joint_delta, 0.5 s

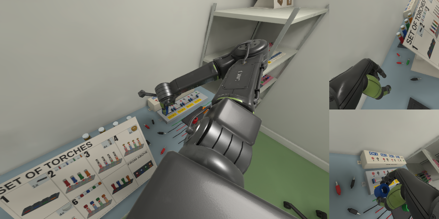R joints 20 105 -43 132 -132 77 -66, 311 -491 150, -2 -2 -100, 40 -92 1, 32, tips 15 22 124, 24 68 126, 6 68 125, -10 42 58, -21 41 53. L joints 97 49 -97 84 113 -56 -31, 556 194 232, 0 0 -100, -50 87 0, 13, tips 15 -27 124, 15 -66 125, 7 -44 74, -10 -40 66, -21 -39 60. Torso joints 470. Base. Head -59 44. Camera 64 -71 622, 37 -62 -70, -86 -51 0

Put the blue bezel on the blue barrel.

R568275610491475526095484t501514498i499492498m500495499r500500500l500500500 L500500500500500501500499t500500500i499500500m500500500r500500500l500500500 B500500500 E501500
